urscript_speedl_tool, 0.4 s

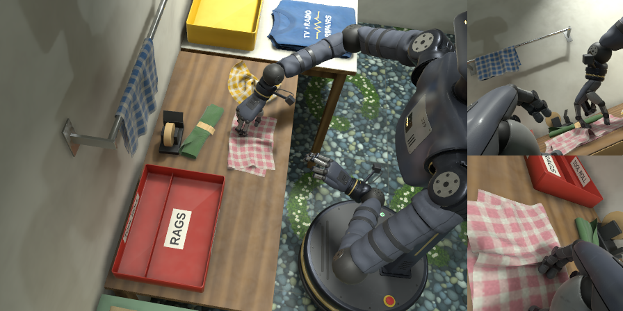R 102 1304 962, 0 100 0, -74 0 -67, 45, tips 14 16 124, 24 76 125, 7 76 125, -10 40 66, -21 40 59. L 297 1250 785, -71 46 53, 49 87 -9, 47, tips 15 -16 124, 23 -78 125, 6 -78 125, -10 -40 66, -21 -39 60. Base. Camera 2099, 3 84 54, 100 -3 0

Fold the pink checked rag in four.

speedl(in_tool([-0.001, -0.001, -0.011, 0.00, 0.00, 0.00]), a=5) # right
rq_move(128) # right
set_thumb([0.000, 0.000, 0.000]) # right
set_index([0.000, 0.003, -0.001]) # right
set_middle([0.000, 0.000, 0.000]) # right
set_ring([0.000, 0.000, 0.000]) # right
set_little([0.000, 0.000, 0.000]) # right
speedl(in_tool([0.000, 0.000, 0.000, 0.00, 0.00, 0.00]), a=5) # left
rq_move(130) # left
set_thumb([0.000, 0.000, 0.000]) # left
set_index([0.000, 0.000, 0.000]) # left
set_middle([0.000, 0.000, 0.000]) # left
set_ring([0.000, 0.000, 0.000]) # left
set_little([0.000, 0.000, 0.000]) # left
set_base([0.000, 0.000, 0.000])
